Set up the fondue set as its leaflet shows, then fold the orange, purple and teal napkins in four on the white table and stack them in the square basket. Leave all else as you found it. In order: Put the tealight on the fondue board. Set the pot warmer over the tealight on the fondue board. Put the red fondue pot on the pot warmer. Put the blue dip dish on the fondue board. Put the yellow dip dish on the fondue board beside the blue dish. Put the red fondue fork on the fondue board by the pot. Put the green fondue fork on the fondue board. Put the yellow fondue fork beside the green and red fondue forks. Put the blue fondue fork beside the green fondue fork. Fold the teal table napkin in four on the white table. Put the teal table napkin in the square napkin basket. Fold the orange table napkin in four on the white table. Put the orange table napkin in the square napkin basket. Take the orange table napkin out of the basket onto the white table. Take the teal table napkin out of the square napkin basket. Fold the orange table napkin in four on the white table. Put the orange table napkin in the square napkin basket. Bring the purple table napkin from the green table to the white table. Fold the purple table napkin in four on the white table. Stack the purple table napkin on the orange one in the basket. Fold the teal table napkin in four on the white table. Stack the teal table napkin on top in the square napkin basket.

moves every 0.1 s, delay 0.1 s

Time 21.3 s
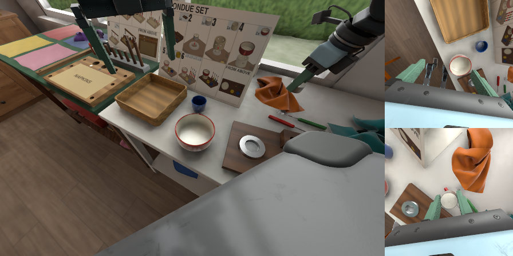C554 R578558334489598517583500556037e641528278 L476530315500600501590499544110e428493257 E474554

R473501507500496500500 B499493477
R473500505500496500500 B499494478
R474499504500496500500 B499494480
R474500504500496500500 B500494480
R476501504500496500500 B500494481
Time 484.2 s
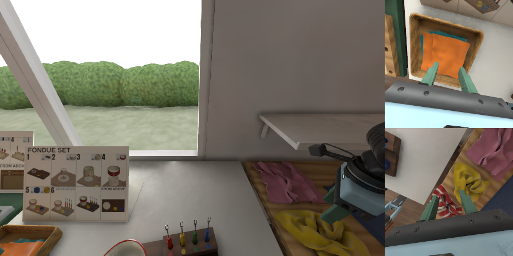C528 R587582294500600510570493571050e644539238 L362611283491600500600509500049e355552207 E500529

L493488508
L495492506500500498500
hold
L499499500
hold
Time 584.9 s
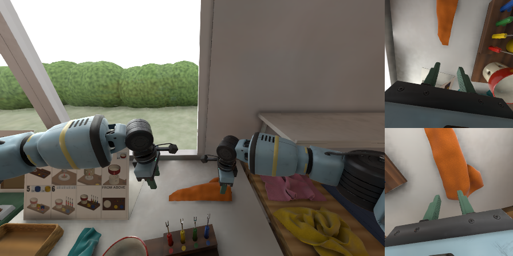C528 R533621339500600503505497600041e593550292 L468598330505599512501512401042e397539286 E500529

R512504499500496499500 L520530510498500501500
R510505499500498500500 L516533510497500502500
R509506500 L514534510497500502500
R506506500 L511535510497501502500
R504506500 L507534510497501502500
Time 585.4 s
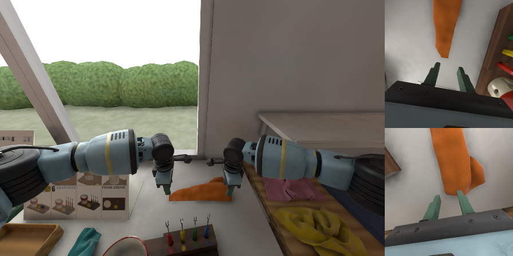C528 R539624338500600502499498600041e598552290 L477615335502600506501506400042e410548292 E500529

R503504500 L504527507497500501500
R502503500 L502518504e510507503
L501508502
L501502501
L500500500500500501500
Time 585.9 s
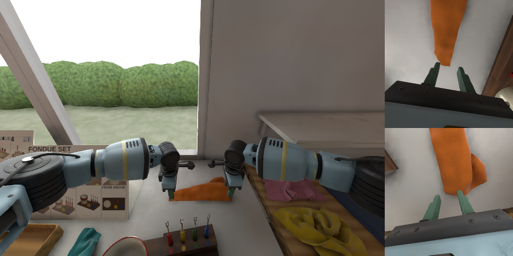C528 R540625338500600502500498600041e598553290 L479625338501600503501503400042e417554294 E500529

hold
L500500500500500500500
hold
hold
hold
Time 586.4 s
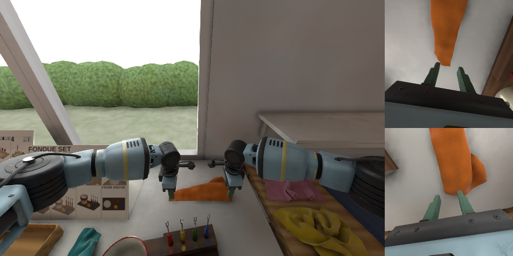C528 R540625338500600502500498600041e598553290 L479625338500600503501503400042e417554294 E500529

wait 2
R501503499498500500500 L499505500
R502506499495500500500 L498510500500500500496
R502510499493500500500 L498514500
R502512499491500500497 L499516500501500500493
R502515498490500500500 L499518500
R502516498491500500500 L499519500501500500500
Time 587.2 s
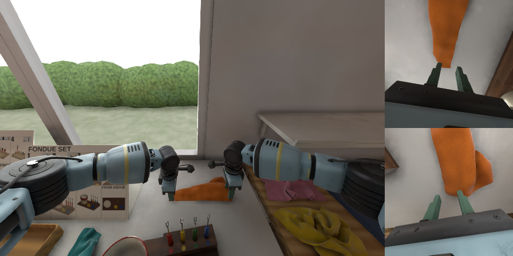C528 R541629338500600492499508600038e596556291 L478631338500600503501503400035e417557294 E500529

R501517498494500500500 L499517500
R501517499497500500500 L500515500
R500514500e494505501 L500510500
R500509501 L500506500
R500504500500500500500 L500503499
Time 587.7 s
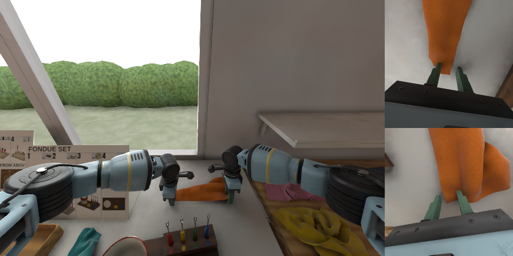C528 R541638337500598482499518598038e591561292 L478639338500600504501504400035e418562293 E500529

hold
hold
hold
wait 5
R500500501498500500497 L500502499500500500494
R500499502495500500493 L500502499500500500489
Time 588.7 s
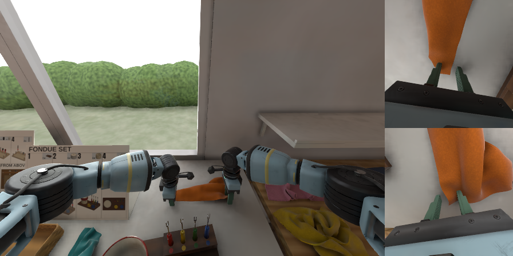C528 R541639337500598482499518598038e590561292 L478640339500600505501505400035e418562293 E500529

R500498502494500500500
R500498503495500500495 L499502500499500500494
R500499503495500500500
R500499503495500500495 L500503499500500500494
R499499503497500500500
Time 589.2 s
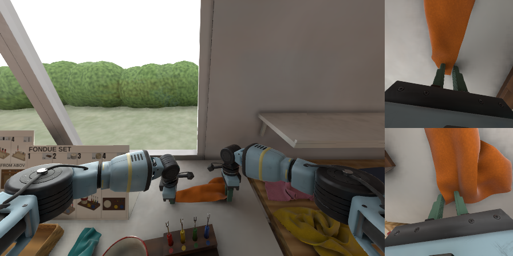C528 R542638338500596473499527596026e585563293 L478640339500600504501504400019e418562293 E500529

R499500503
hold
hold
L499502499499500500493
L499502499499500500493
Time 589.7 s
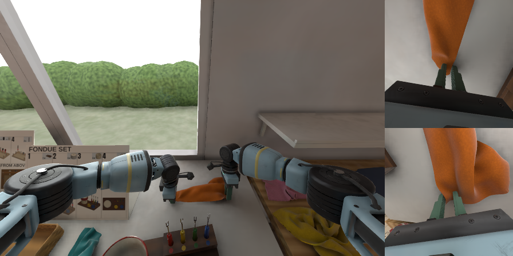C528 R541638339500596471499529596021e582563294 L478640339500600505501505400013e418562293 E500529

L499503499499500501495
hold
hold
hold
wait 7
R500500501500500500496
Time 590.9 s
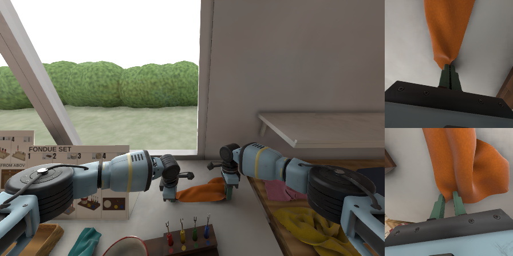C528 R541638339500596471499529596021e582563294 L478640339500600505501505400002e418562293 E500529

R500499502500500500491
R500499503
R500499503
hold
hold
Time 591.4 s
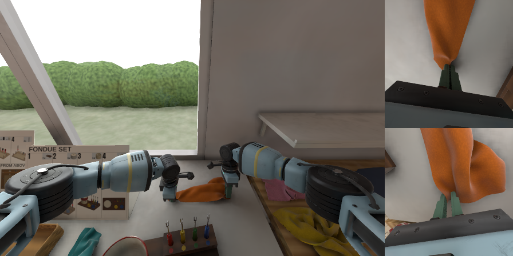C528 R541638340500596471499529596012e581563294 L478640339500600505501505400002e418562293 E500529

hold
R500500503500500500488
R500501505
R500501504
hold
hold
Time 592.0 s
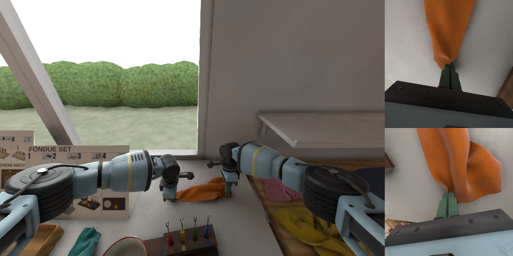C528 R541638342500596471499529596002e580563294 L478640339500600505501505400002e419562293 E500529

hold
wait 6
R501494500503500499500 L500495501499500499500
R502488500507500498500 L502486503499500497500
R503481501511500497500 L503476506499500496500
R504477501512499497500e523478497 L504471506498500496500e498485502
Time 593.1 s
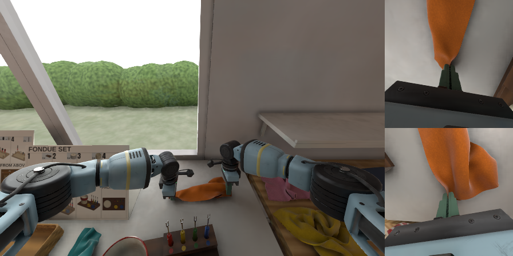C528 R542634342502597478500522597002e584561294 L479636339503600504501504400002e418561293 E500529

R504474503513499497500e521475496 L504468507497500496500
R504473503513500497500 L505468507498500496500
R503472503511500497500 L504469508500500497500
R503472504509500498500 L503470508502500498500
R504470506507500499500 L504469509504500499500
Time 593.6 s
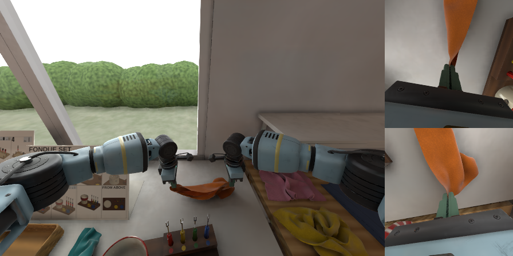C528 R544620343508600500500500600002e594550292 L481619343509600502501502400002e417554294 E500529

R504470507506499500500 L504469508506500500500
R504470508506499500500 L504469509506500500500
R504469509506500500500e505483497 L504470509506500500500e500482500
R504469511506500500500e503482497 L504471509506500500500e501481500
R504469512506500500500 L504470509506499500500
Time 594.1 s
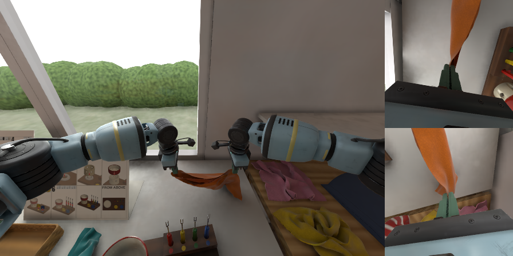C528 R546603348508599512499488599002e599541289 L483602348510599512501512401002e417545294 E500529

R504470511505500500500 L503470510505499500500
R503469512505500500500 L503470512505500500500
R503470513505500500500 L502470513506500500500
R502470514505499500500 L502471514506500500500
R501471515505500500500 L501471516505500500500
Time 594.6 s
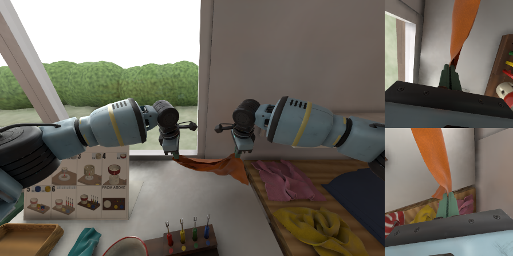C528 R548587354508597522499478598002e599534288 L484586354510597522502522403002e418537294 E500529

R500472516505500499500e491485501 L501472517504500500500
R500472518505500500500 L500472519505499500500
R499472519505500500500 L499473519505499500500e510485499
R499473520505500500500 L499473520505500500500
R499474519504500500500 L499475520504500500500
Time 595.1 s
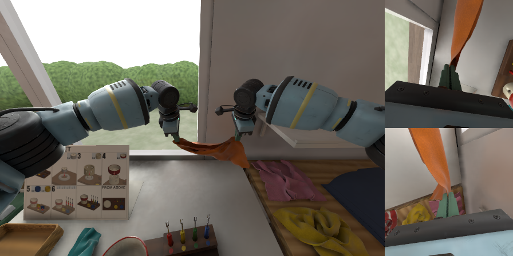C528 R548572363508595530499470595002e595527289 L484570363510595530502530405002e424530294 E500529

R499480516503500500500 L499480516503500500500
R499488511503500500500 L499488510503500500500
L500494505
R500498501
R500500500
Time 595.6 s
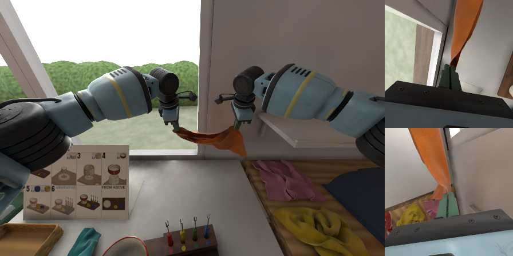C528 R547564369508594535499465594002e590524290 L484563369510593534502534406002e428526294 E500529

hold
hold
hold
hold
hold
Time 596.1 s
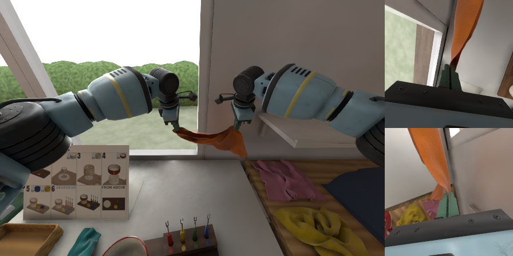C528 R548564370508594535499465594002e590524290 L484563369510593535502534406002e428526294 E500529

hold
hold
hold
hold
hold
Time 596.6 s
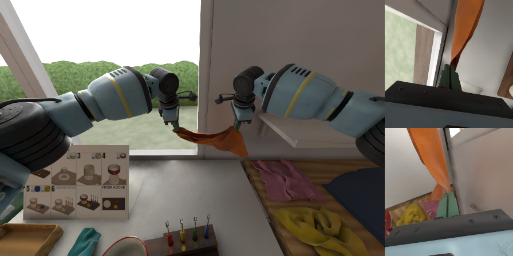C528 R548564369508594535499465594002e590524290 L484563369510593534502534406002e428526294 E500529

hold
hold
hold
hold
hold
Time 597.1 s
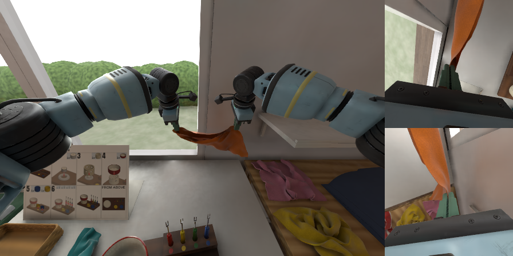C528 R548564369508594535499465594002e590524290 L484563369510593534502534406002e428526294 E500529

hold
hold
hold
hold
hold
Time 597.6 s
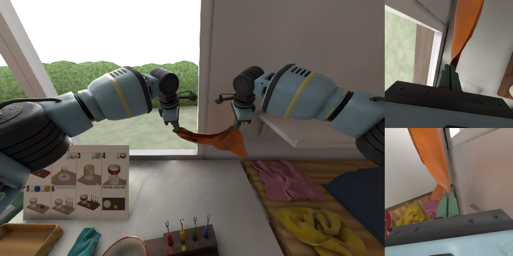C528 R548564369508594535499465594002e590524290 L484563369510593534502534406002e428526294 E500529

hold
hold
R500508500 L500508501499500500500
R500517500e504506500 L501518501
R500527501501499501500e507508500 L502527500499500500500
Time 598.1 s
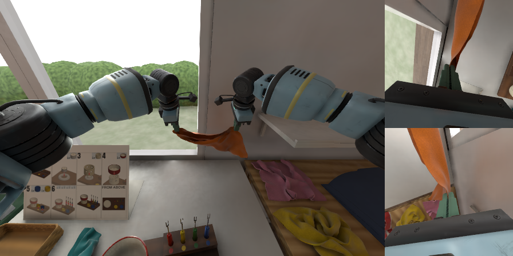C528 R547566369508594534499466594002e590525290 L484565369510594534502534406002e429527294 E500529

R500531501e508511500 L502531500499500500500
R500533500501500501500e507515501 L501533500498500500500
R500534500501500501500 L501534500498500500500
R500532501502500501500 L500532500498500500500
R501534500502500501500 L500534498498500500500
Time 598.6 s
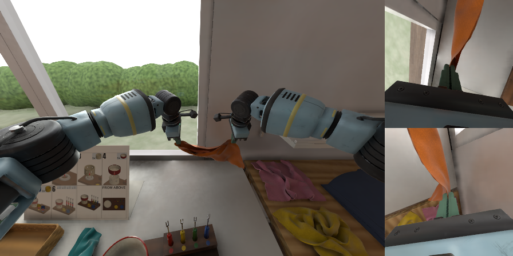C528 R547584370506593536498464593002e593532290 L485583370510595531502531405002e428535296 E500529

R501532498503499501500 L500532497498500500500
R500532496504499500500 L500532495498500500500
R500532494505500500500 L500532493498500500500e497512501
R500532492505500500500e510511497 L500531491498500500500
R500531490505500500500 L500530490498500500500
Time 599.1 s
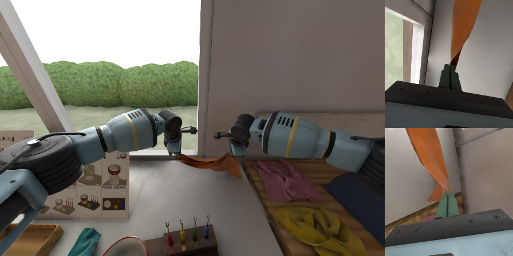C528 R548601368505590543499457590002e598541290 L485600367509596527502527404002e427544296 E500529

R500529489505500500500 L500530489498500500500
R500529487505500500500 L500529487497500500500
R500529485506500500500 L500528484497500500500
R500528482506500500500 L500527482497501500500
R500526481506499500500 L500526480498501500500
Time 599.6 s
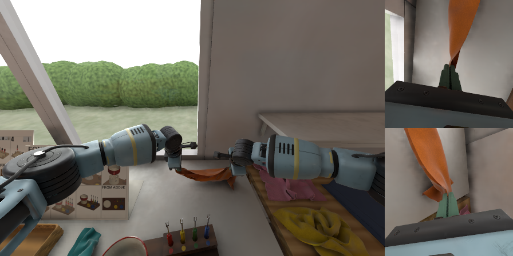C528 R547615361505586550498450586002e603547287 L485614361509597523502523403002e424551296 E500529

R500524481506499500500 L500525479497500500500e491508497
R500525479506500500500 L499524478497500500500
R500523478507500500500 L500522478497500499500
R500521478507500500500e507513494 L500520478496500500500
R500516482505500500500 L500516481
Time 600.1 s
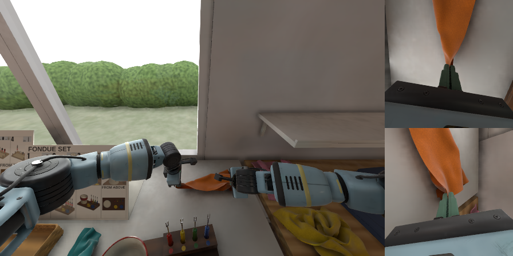C528 R547628351504580560498440580002e609556284 L485627350510598518501518402002e420557294 E500529

R500509488503500500500 L500510487498500500500
R501504495 L500505494
hold
R500501500 L500500500
hold
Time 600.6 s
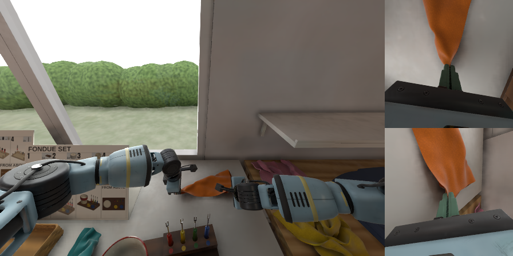C528 R548633345504577564498436577002e610559282 L485632344510598515502515401002e418559294 E500529

hold
hold
R500498502500500500512
R500497504
hold
R500499501
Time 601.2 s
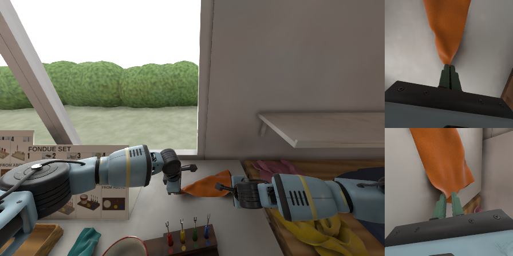C528 R548632346504577564498436577014e610559282 L485632344510598515502515401002e418559294 E500529

hold
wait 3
R500498500
R500495501
hold
hold
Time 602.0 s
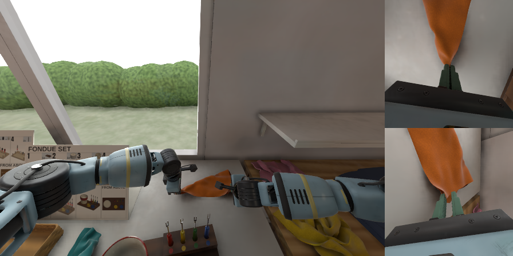C528 R548631346504577564498436577014e610558282 L485632344510598515502515401002e418559294 E500529

R500500500
hold
R500500500500500500486
R500501499
R500502498
R500502498
hold
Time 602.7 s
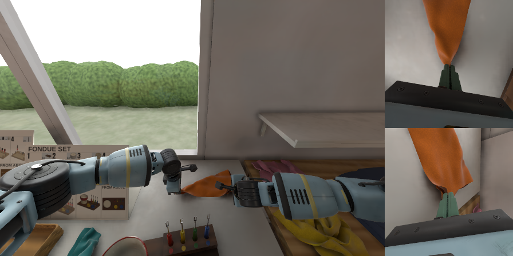C528 R547631346504577564498436577001e610558282 L485632344510598515502515401002e418559294 E500529

hold
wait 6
R500501497500500500525
R500503495
R500503496
hold
